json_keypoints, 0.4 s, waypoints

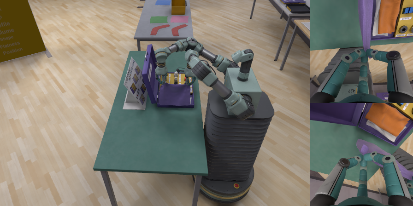R 565 -141 294, 0 0 -100, -100 9 0, 0, tips 0 -1 146, 12 7 140, -1 8 147. L 357 -122 295, 0 0 -100, 42 -91 0, 9, tips 0 22 142, 4 8 146, -5 6 146. Base. Camera 477 1306 1354, 8 -75 -66, -100 -7 -4
{"right": {"points": [564.5, -141.3, 413.7, 574.5, -141.8, 293.7, 554.6, -140.0, 293.7], "thumb": [0.0, -1.2, 146.3], "index": [11.7, 7.4, 139.9], "middle": [-0.8, 8.1, 146.5]}, "left": {"points": [356.7, -122.6, 414.6, 362.9, -135.5, 294.6, 350.6, -108.7, 294.7], "thumb": [0.0, 21.5, 142.4], "index": [3.9, 7.7, 145.5], "middle": [-4.9, 6.3, 146.3]}, "base": [0.0, 0.0, 0.000]}

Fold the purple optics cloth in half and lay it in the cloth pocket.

{"right": {"points": [563.8, -153.7, 415.1, 588.9, -154.9, 295.1, 538.5, -153.2, 295.1], "thumb": [0.0, 27.8, 124.2], "index": [-5.9, -3.4, 128.5], "middle": [31.1, -17.4, 112.1]}, "left": {"points": [352.5, -146.2, 415.7, 366.6, -172.1, 295.8, 339.4, -120.9, 295.5], "thumb": [0.0, 5.1, 134.2], "index": [-33.3, 18.9, 112.0], "middle": [32.8, 18.8, 111.0]}, "base": [0.0, 0.2, 0.000]}
